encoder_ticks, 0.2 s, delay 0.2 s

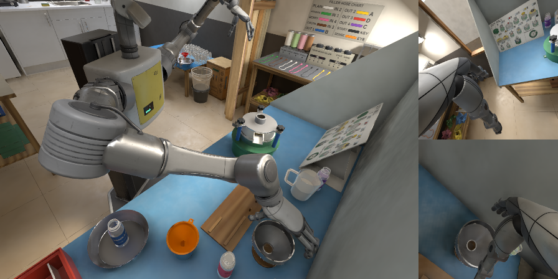R joints 103 73 -119 106 62 -45 84, 721 -365 921, 0 1 -100, 97 -24 0, 104, tips 7 -29 124, 25 130 123, 6 131 123, -11 130 120. L joints -28 93 76 115 102 -98 25, 385 555 1196, 0 0 -100, -100 0 0, 104, tips 9 10 133, 25 -112 135, 7 -113 135, -11 -113 131. Torso joints 612. Base. Camera 575 -679 1464, -19 74 -65, 95 30 7
3220,2879,699,3251,2749,1536,3006,104,7,-29,124,25,130,123,6,131,123,-11,130,120,1732,3107,2916,3359,3213,933,2327,104,9,10,133,25,-112,135,7,-113,135,-11,-113,131,612,0,0,2048

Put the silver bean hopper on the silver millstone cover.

3202,2873,701,3250,2722,1538,3025,104,6,-25,126,25,127,125,6,128,124,-11,130,120,1731,3107,2916,3359,3213,933,2327,104,9,10,133,25,-112,135,7,-113,135,-11,-113,131,612,0,0,2048
